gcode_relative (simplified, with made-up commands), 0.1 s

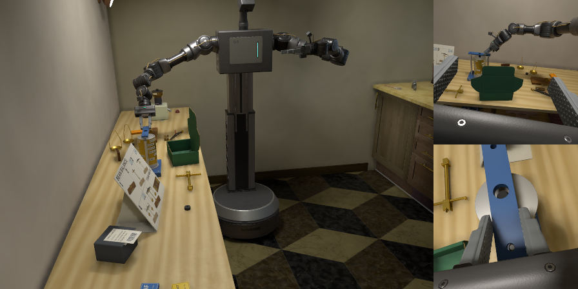R 598 -645 1042, 69 1 -73, 1 -100 0, 33. L 454 170 1387, 1 -100 -7, -99 -1 -13, 110. Base. Camera 2555 -475 1637, -93 10 -35, 12 99 -3

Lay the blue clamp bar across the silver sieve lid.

T1 G91 G1 X-0.8 Y-0.2 Z-2.6 A0.0 B0.0 C0.0 S0.4
